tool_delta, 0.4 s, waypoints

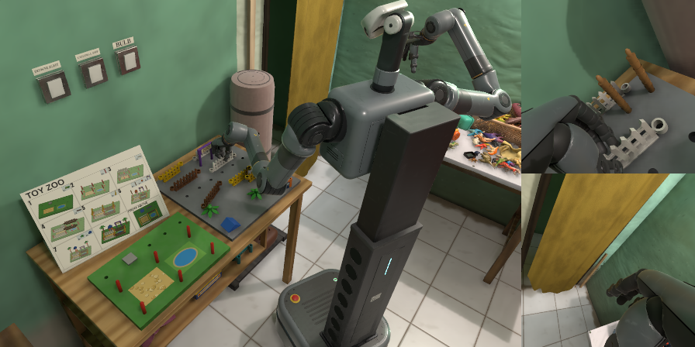R 616 622 1475, 1 100 0, -9 0 100, 96, tips 17 -13 122, 29 106 123, 6 107 125, -18 107 121. L -139 1046 1379, -1 100 0, 71 0 -70, 14, tips 17 -31 124, 25 -62 125, 6 -62 124, -13 -40 67. Base. Camera 1107, 2 64 77, 100 -3 0

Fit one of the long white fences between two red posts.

R500500500t500500500 L500500500500500500486t500491500i499509500m500507500r500500500 B500500500
